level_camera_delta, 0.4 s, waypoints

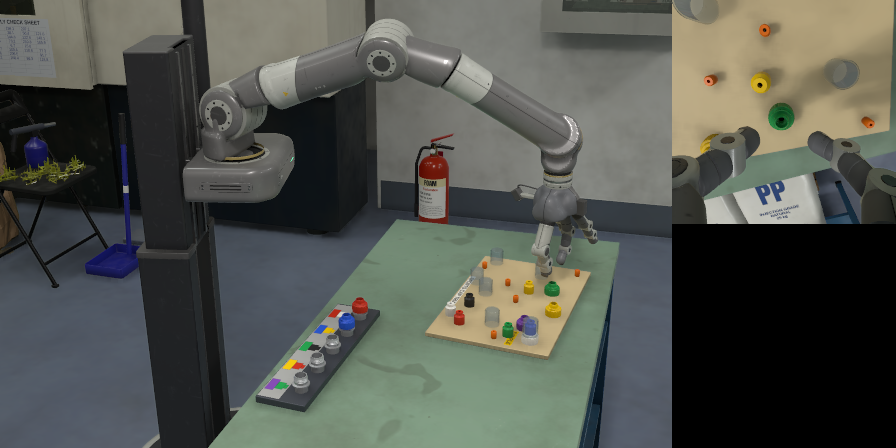R 445 809 1782, 2 100 2, 64 -3 77, 44, tips 0 -35 176, 30 124 157, 0 33 178, -30 124 157. Base. Camera 1718, -1 37 93, 100 3 0

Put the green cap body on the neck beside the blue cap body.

R500540499500500500501t500499500i500500500m500500500r500500500 B500500500
